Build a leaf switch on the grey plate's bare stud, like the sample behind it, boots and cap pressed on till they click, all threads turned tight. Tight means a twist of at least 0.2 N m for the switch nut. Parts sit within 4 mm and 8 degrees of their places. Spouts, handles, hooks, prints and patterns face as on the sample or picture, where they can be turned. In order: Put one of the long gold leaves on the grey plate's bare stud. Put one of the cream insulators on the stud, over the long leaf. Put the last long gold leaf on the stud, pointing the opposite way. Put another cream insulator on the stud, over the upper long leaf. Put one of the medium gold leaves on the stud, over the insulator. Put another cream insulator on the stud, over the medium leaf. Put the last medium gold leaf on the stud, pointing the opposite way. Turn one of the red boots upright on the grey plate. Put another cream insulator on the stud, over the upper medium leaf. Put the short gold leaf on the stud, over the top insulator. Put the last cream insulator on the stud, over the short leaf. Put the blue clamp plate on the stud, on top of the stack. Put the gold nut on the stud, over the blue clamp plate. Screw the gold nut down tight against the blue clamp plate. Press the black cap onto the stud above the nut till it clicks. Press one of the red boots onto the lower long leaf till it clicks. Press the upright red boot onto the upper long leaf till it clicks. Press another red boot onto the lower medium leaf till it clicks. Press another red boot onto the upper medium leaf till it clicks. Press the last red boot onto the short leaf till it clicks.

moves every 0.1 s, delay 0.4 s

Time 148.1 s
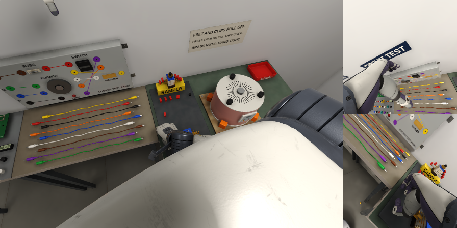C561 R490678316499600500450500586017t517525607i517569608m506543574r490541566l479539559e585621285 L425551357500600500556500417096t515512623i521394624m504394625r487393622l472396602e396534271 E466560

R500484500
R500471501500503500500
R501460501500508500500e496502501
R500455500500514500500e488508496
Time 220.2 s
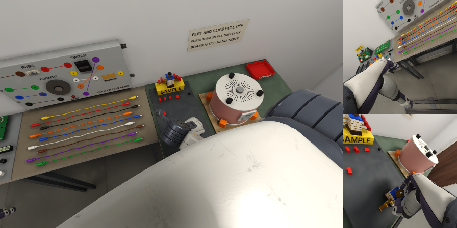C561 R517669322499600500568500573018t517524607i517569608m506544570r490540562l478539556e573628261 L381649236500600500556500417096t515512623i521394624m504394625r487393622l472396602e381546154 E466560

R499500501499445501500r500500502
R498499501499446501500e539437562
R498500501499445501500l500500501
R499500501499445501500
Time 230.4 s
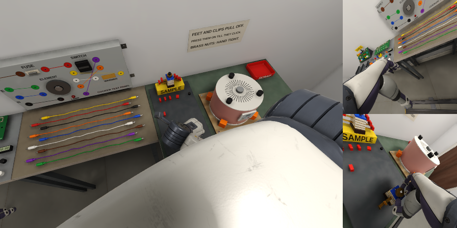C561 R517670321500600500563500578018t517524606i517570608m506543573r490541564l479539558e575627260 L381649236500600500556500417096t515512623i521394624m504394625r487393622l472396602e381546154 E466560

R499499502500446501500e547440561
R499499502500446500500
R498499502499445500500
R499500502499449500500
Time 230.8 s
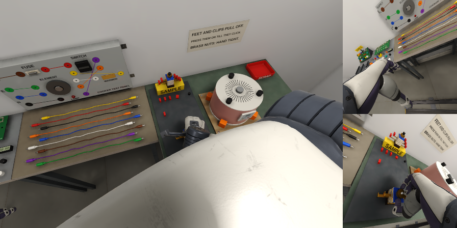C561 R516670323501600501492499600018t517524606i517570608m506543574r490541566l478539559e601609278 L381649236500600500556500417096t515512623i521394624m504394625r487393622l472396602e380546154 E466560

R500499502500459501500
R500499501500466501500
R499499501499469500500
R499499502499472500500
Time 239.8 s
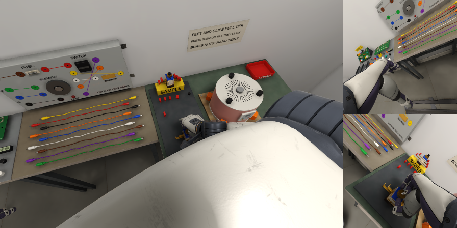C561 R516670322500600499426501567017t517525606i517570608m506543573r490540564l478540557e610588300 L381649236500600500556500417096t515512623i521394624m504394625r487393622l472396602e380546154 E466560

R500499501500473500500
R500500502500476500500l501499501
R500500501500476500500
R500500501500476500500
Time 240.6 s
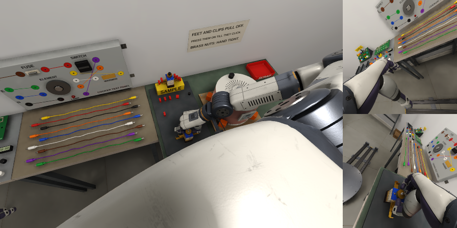C561 R516670323501600499401501488017t517525606i517570608m506543574r490540566l479539560e603571323 L381649235500600500556500417096t515512623i521394624m504394625r487393622l472396602e381546154 E466560

R499499500500468501500t500499501e484511510
R500500500500476500500
R500500500500488500500
hold
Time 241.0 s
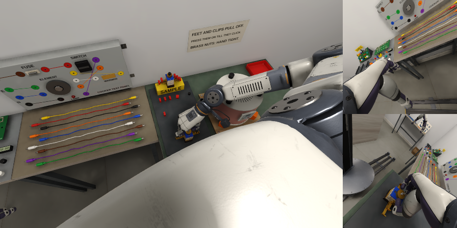C561 R515670322500600499416500446017t517525606i517570608m506543574r490540566l479539560e598576327 L381649236500600500556500417096t515512623i521394624m504394625r487393622l472396602e380546154 E466560

R500500500
hold
Rt500511499i501490500
Rt500505499i500496499m500500499
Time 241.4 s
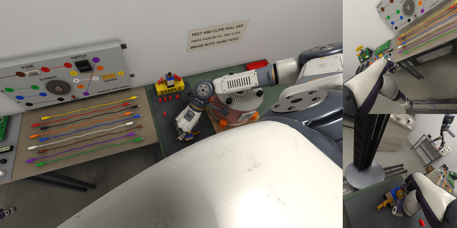C561 R515670322500600499435499424018t517524607i517570608m506543574r490540566l479539560e595578329 L381649236500600500556500417096t515512623i521394624m504394625r487393622l472396602e381546154 E466560

Rt501510496i502491496m500500497r500501498l500501498
Rt502515493i503489493r500500497l501500497
R499500499500503500500t502518492i503487493m500500497r500500497l501500497
R499499499500511499500i502485493m500500497r500500497l501500497
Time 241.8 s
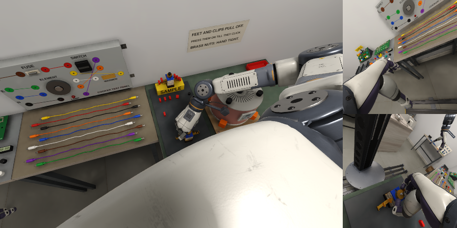C561 R515670322500600499435499424012t517527607i517565608m506543574r490540566l479539560e595578329 L381649236500600500556500417096t515512623i521394624m504394625r487393622l472396602e381546154 E466560

R500499498500521499500t502519491i502484492m500500497r500500497
R499500499500531500500m500500497r500500497l500500498
R500500500500534500500t503520490m500500497r500500497l500500498
R501500498501532500500i498484491m500500497l500500498
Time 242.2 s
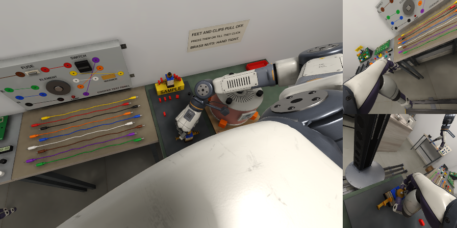C561 R515670323500600499432499427009t518530606i519564606m506543571r490540563l479539557e596577328 L381649235500600500556500417096t515512623i521394624m504394625r487393622l472396602e380546154 E466560

R500500498501529500500
R500500498500526500500t507519490m500500497r500501498l500501498
R499500498500523500500
R499500499500521500500
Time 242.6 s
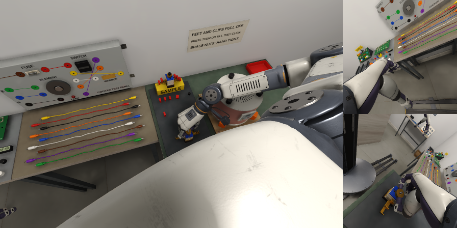C561 R515670323500600499408500462008t514530606i525563607m506543567r490540559l479539554e601572325 L381649235500600500556500417096t515512623i521394624m504394625r487393622l472396602e380546154 E466560

R499500499500519500500t510519489m500501499r500501499l500501499
R499500499500518500500
R498500499500518499500t511519489i496483490m500501499r499502499
R498500499500516499500
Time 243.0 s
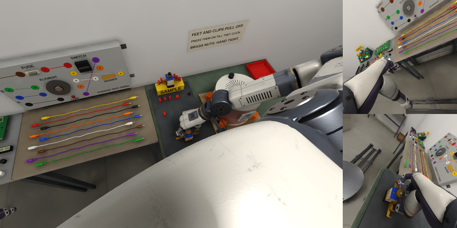C561 R516670323500600500400500497007t512531606i526562607m506543564r490540557l478540552e604571321 L381649235500600500556500417096t515512623i521394624m504394625r487393622l472396602e380546154 E466560

R498500499500511500500
R498500501501508500500t509520489i502483491
R498500501500507499500
R498500501500507499500
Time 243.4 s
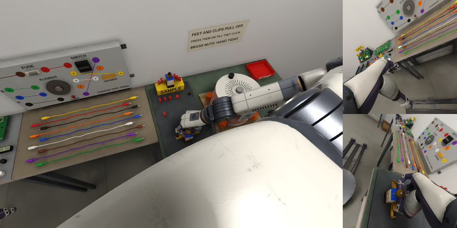C561 R516670323500600499402500522009t513531607i521564607m506545563r490542556l478541551e607575317 L381649236500600500556500417096t515512623i521394624m504394625r487393622l472396602e380546154 E466560

R498500502500508500500
R499500502500508500500
R499500502500507499500
R499500502500507499500
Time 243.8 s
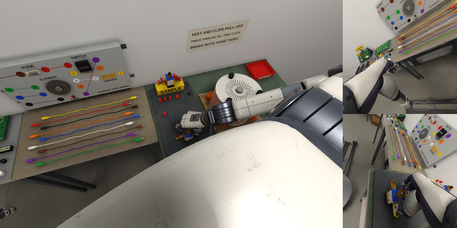C561 R516670323500600499405500531010t516530607i518564608m506545562r490542556l478541551e608576315 L381649236500600500556500417096t515512623i521394624m504394625r487393622l472396602e380546154 E466560

R500500501500499500500
hold
hold
hold
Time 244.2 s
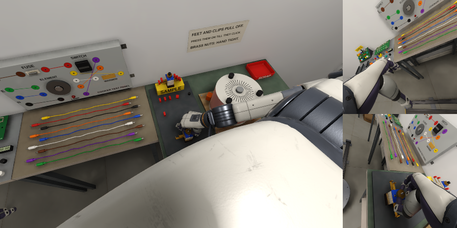C561 R516670323500600500408500540011t516529607i518564608m506545562r490542556l478541551e609578313 L381649236500600500556500417096t515512623i521394624m504394625r487393622l472396602e380546154 E466560

hold
Rt506515494i502488494
Rt502504498i500496498
Rt500499500i500501500
Rt499497500i499504500
Rt499495500i499505500
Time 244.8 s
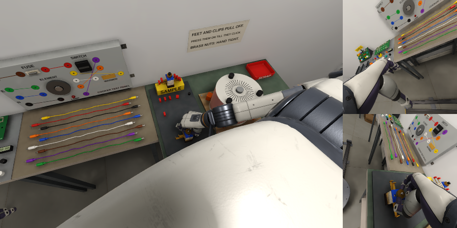C561 R516670323499600500407499537010t517529607i519564608m506545562r490542556l478541551e609577313 L381649236500600500556500417096t515512623i521394624m504394625r487393622l472396602e380546154 E466560

R499500499t500496500
Rm500500501
Ri500501500m500499505r500498503l501498503
Rm500498507r500498506l501498505
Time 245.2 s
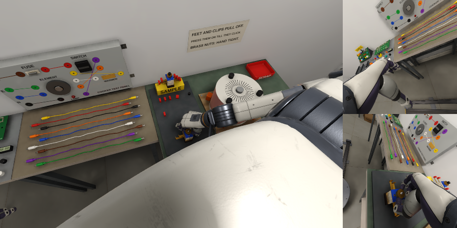C561 R516670323500600500407500538015t516526607i518568608m506545562r490542556l478541551e609577313 L381649236500600500556500417096t515512623i521394624m504394625r487393622l472396602e380546154 E466560

Rt501500500m500498507l500499504
Ri499500500m500500506l500500502
Rm500501505r500500502l500500502
Rr500500502
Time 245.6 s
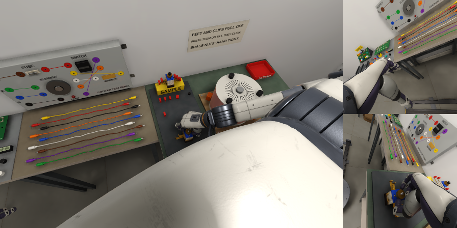C561 R516670323500600500407500538018t516524607i518570608m506543568r490540560l479539555e609577313 L381649236500600500556500417096t515512623i521394624m504394625r487393622l472396602e381546154 E466560

R500500500500498500500r500500502
R500500500500490500500r500500502l501500502
R500501500500482500500r500500502
R500501501500478500500r500500502
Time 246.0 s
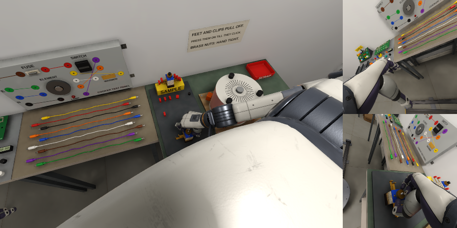C561 R516670323500600500407500538018t517524607i517570608m506543574r490540563l478539557e609577313 L381649236500600500556500417096t515512623i521394624m504394625r487393622l472396602e381546154 E466560

R500500501500480500500l500500501
R500499501500488500500
hold
hold
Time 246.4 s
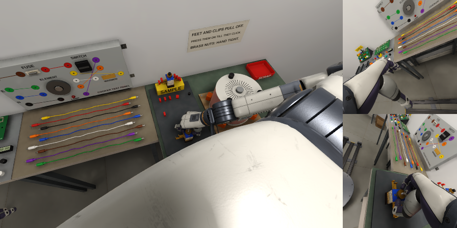C561 R516670322500600499401500516018t517524607i517570608m506544574r490540565l479539559e606574318 L381649236500600500556500417096t515512623i521394624m504394625r487393622l472396602e381546154 E466560

hold
Rt501508499i501493500
Rt500507499i500498499
Rt501509497i502492497m500500498r500500498l501500499
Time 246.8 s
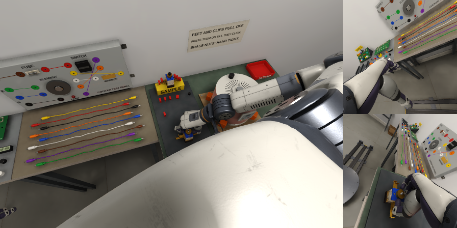C561 R516670323500600499400500506018t517524607i517570608m506544574r490540566l478539559e605572321 L381649236500600500556500417096t515512623i521394624m504394625r487393622l472396602e381546154 E466560

Rt500496500i501495500m500500501r501500500l501500500
Ri500499501m500500501r500500501
Rt500505498i500495498m500500499r500500499
Rt501515494i502489493m500500497r500500497l500500498
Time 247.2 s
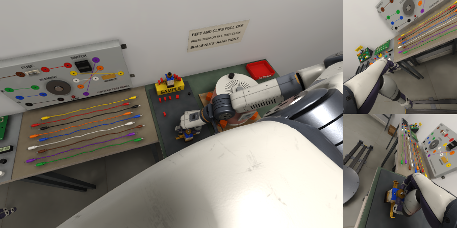C561 R516670323500600499400500506011t517529606i518565607m506544574r490540566l478539559e605572320 L381649236500600500556500417096t515512623i521394624m504394625r487393622l472396602e380546154 E466560

Rt502519492i503484491m500500497
R500500500500501500500m500500497r500500497l501500497
R500500500500507500500t502519491i504482490m500500497r500500497
R501500500500514500500m500500497r500500497l501501498
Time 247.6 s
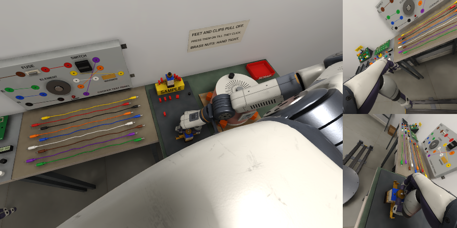C561 R516670323500600499400500506010t517529606i518563607m506544573r490540565l479539559e605572321 L381649236500600500556500417096t515512623i521394624m504394625r487393622l472396602e381546154 E466560

R501500500500517500500m500500497r500500497l500500498
R501500501500517500500m500500497r500500497l500500498
R501500502500513500500
R501500502500508499500m500500497r500501498l500501498
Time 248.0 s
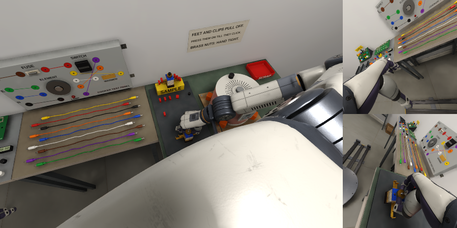C561 R516670323500600499401500515009t516529606i518563607m506544569r490540561l479539555e606573318 L381649236500600500556500417096t515512623i521394624m504394625r487393622l472396602e381546154 E466560

R501501502500506499500
R501501502500507499500
R501501502500507499500t508519490m500501498r499501499l500501499
R501500502500507499500
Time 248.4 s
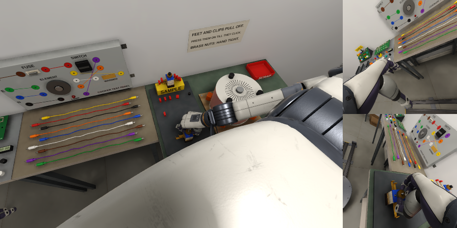C561 R516670322499600499406499533009t513530606i518564607m506544565r491540558l479540553e608576314 L381649236500600500556500417096t515512623i521394624m504394625r487393622l472396602e381546154 E466560

R501501502500506499500
R500500501500500500500r500501499l500501499
hold
R500500500
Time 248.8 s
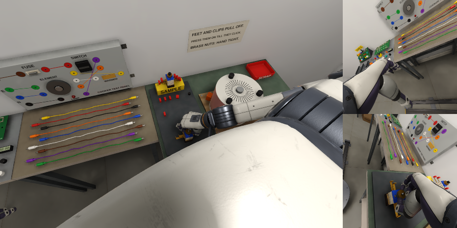C561 R516670322499600500409499541010t512530606i518564608m506545563r490541557l478541552e609578313 L381649236500600500556500417096t515512623i521394624m504394625r487393622l472396602e381546154 E466560

hold
hold
Rt507517491i503483491r500501500
Rt503508497i501492497
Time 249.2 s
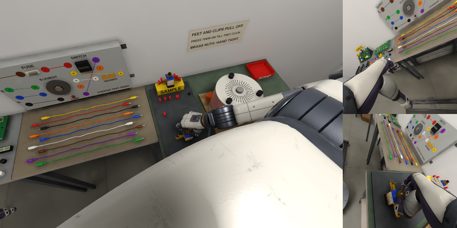C561 R516670322498600500408499540010t514529606i518564608m506545562r490542556l478542551e609578312 L381649236500600500556500417096t515512623i521394624m504394625r487393622l472396602e381546154 E466560

Rt500499500i500501500r500499500
Rt500497500i500502500r500499500
Rt500495500i500504500
Rt501494501i499506500m500499504r500499502l500499501
Rt502497500i499504500m500498507r500499506l501498505
Rt503499500m500498507r500499505l500498504
Rm500500506l501498504
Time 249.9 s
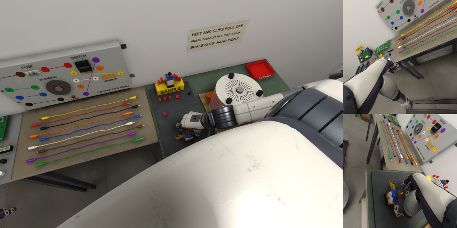C561 R516670322499600500409499540014t514526607i518566608m506545562r490542556l478542551e609578312 L381649236500600500556500417096t515512623i521394624m504394625r487393622l472396602e380546154 E466560

Rm500501505r500500502l501498503
Rr500500502l501499503
Rr500500502
Rm500500501r500500502
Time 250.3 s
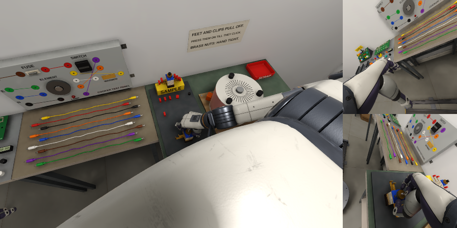C561 R516670322499600500409499541018t516523607i517570608m506543570r490541561l478540555e609578312 L381649236500600500556500417096t515512623i521394624m504394625r487393622l472396602e381546154 E466560

Rt500501500r500500503l500501502
R500500500500494500500l500500501
R500501500500485500500l500500501
R500501501500480499500
R501500502500480499500
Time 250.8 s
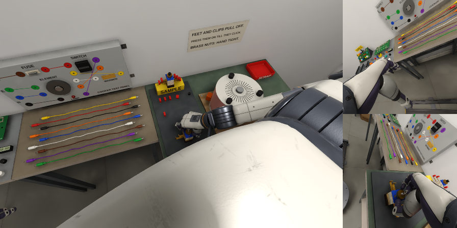C561 R516670322499600500408499540018t517524607i517570608m506543574r490540565l479539559e609578312 L381649236500600500556500417096t515512623i521394624m504394625r487393622l472396602e381546154 E466560

R501500501500486500500
R501500501
hold
hold
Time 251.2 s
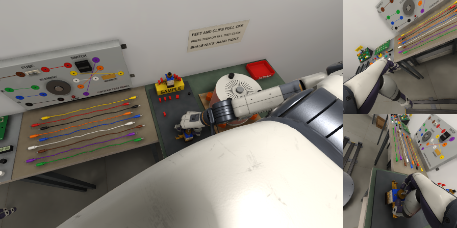C561 R516670322500600500401500516018t517524607i517570608m506543574r490540566l479539560e606573318 L381649235500600500556500417096t515512623i521394624m504394625r487393622l472396602e381546154 E466560

Rt500502500i500497500
Rt501510500i501491500
Rt501506498i501494498m500500499r500500499l500500499
Rt501504500i501495500m499500500r499500500l500501500
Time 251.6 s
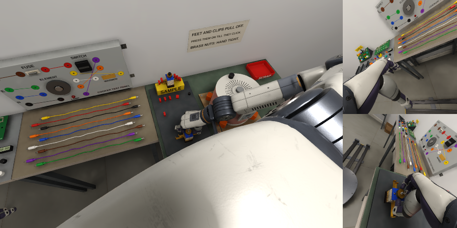C561 R516670323500600500401500511018t517524607i517570608m506543574r490540566l479539560e606572320 L381649236500600500556500417096t515512623i521394624m504394625r487393622l472396602e380546154 E466560

Rt500501498i501495498r500500499
Rt501509495i502488494m500500497r500500497l500501498
Rt502517491i504482489
R500500499500505500500m501500497r500500497l501500497
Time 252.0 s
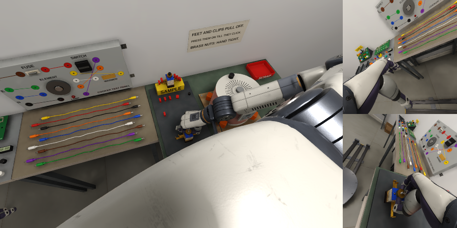C561 R516670323500600500401500511010t517529607i518564608m506543574r490540566l479539559e606572319 L381649236500600500556500417096t515512623i521394624m504394625r487393622l472396602e380546154 E466560

R500499499500512500500t502519491i504481490m500500497r500500497l501501498
R500499499500517500500m500500497l501501498
R500499499500518500500m500500497r500500497l500500498
R500499499501518500500m500500497l500500498
R500500500501519500500m500500497r500501497l500500498
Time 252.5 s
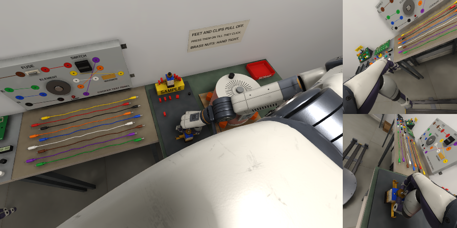C561 R516670323500600499402500519008t517530606i518562607m507543570r490540562l479540556e607574317 L381649235500600500556500417096t515512623i521394624m504394625r487393622l472396602e381546154 E466560

R500500500500519500500
R501499500500518500500m500501498r500501498l500501498
R501500500500515500500
R501500501500511500500
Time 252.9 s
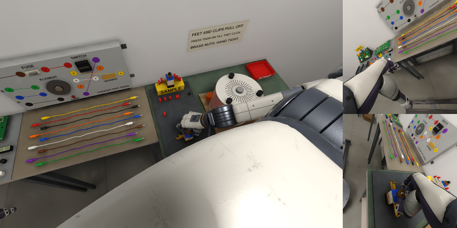C561 R516670322500600500411500545008t513531606i518562607m506543566r490541559l479541554e609579311 L381649236500600500556500417096t515512623i521394624m504394625r487393622l472396602e381546154 E466560

R501499501501508500500t510518491m500501499r499501499l500500499
R501500500501507500500
R501500500500507500500
R501500500500506500500
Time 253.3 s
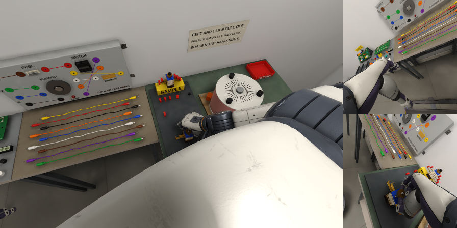C561 R516670322499600499422500562008t511531606i518562607m506544564r490541557l478542552e610583306 L381649236500600500556500417096t515512623i521394624m504394625r487393622l472396602e381546154 E466560

R501500500500506500500t510518490r500501499
R501500500500507500500
R501500500500507500500
R501500500500507500500t511519490
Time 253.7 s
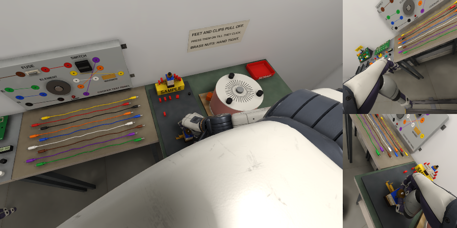C561 R516670322499600500428499570008t511531606i518562607m506545563r490542556l478541551e610586304 L381649236500600500556500417096t515512623i521394624m504394625r487393622l472396602e381546154 E466560

R501500499500507499500
R501500499500507500500
R501500499500507500500e499505497
R501500499500507500500
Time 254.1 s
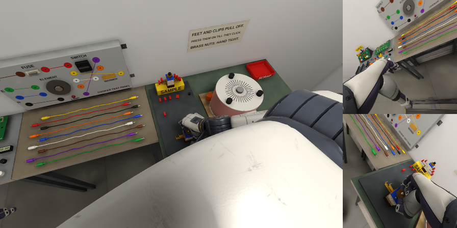C561 R516670323499600500434499575008t512531606i518563607m506545563r490543556l478541551e610588302 L381649236500600500556500417096t515512623i521394624m504394625r487393622l472396602e381546154 E466560

R501500499500507500500
R501500499500507500500
R501500499500507500500t511519489i503482490
R501500499500507500500
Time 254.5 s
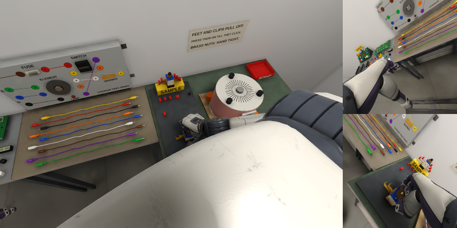C561 R517670322500600500441500581009t513530606i518563608m506545563r490543556l478541551e609591300 L381649235500600500556500417096t515512623i521394624m504394625r487393622l472396602e381546154 E466560

R500500500500498500500
hold
hold
hold
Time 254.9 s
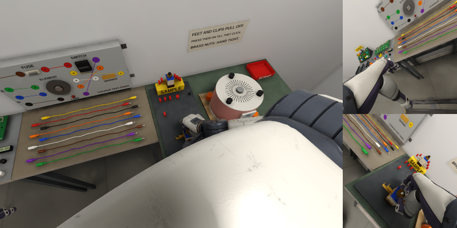C561 R517670322500600500448500585009t513531606i519563608m506545563r490543556l478541551e609593297 L381649235500600500556500417096t515512623i521394624m504394625r487393622l472396602e381546154 E466560

hold
Rt506510496i501490496
Rt501500500i500499500
Rt500498500i500502500
Rt500495501i499503500
Rt501493500i499506499m500499503r500499502l500499501
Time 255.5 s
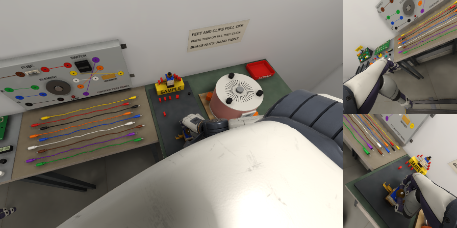C561 R517670323500600500444499583009t514530606i520563608m506545563r490543556l478541551e609592299 L381649236500600500556500417096t515512623i521394624m504394625r487393622l472396602e381546154 E466560

Rt502493500i498506499m500499506r500498506l501497503
Rt503498499i498504500m500498507r500499504l501498505
Ri498501500m500499507r500497504
Ri499499500m500500505r500499505
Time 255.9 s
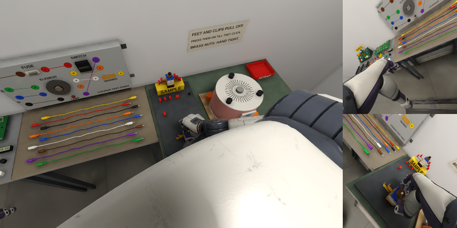C561 R516670322500600500445500583016t514525607i519567608m506545564r490543556l478541551e609592299 L381649236500600500556500417096t515512623i521394624m504394625r487393622l472396602e381546154 E466560

Rl500500502
Rt500501500r500501504
Rm500500501l500500502
hold
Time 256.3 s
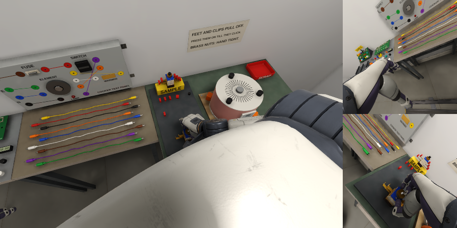C561 R516670323500600500445500583019t517523606i517571608m506543573r490539562l479539556e609592299 L381649236500600500556500417096t515512623i521394624m504394625r487393622l472396602e381546154 E466560

R500496500l501500502
R500490500
R501483505t501505500i501495500
R502476514
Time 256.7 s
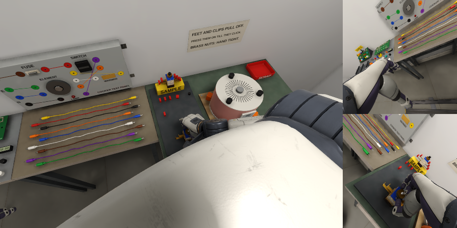C561 R516670323500600500445500583018t517524606i517570607m506544574r490540566l478539558e609592299 L381649236500600500556500417096t515512623i521394624m504394625r487393622l472396602e381546154 E466560

R503481528500502500500i501495500
R504498542500505500500i500497500
R504511552500508500500t500501500
R505515554500509500500t500499500
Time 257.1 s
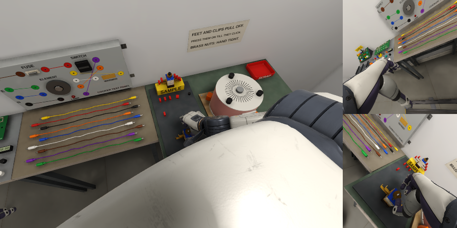C561 R517663325500600500445499583013t517527606i518566608m506544574r490540566l479539559e610587302 L381649236500600500556500417096t515512623i521394624m504394625r487393622l472396602e381546154 E466560

R505516553500509500500t500503498i501495498m500500499r500500499l500500499
R505516554500509500500t500501500i500500501m499500500r500499500l500500501
R505516553500508500500t500504499i500497499m500500499r500500499l500500499e483514511
R505516553500508500500t500500501i499502501m500500501r500500501l500500501e481515512
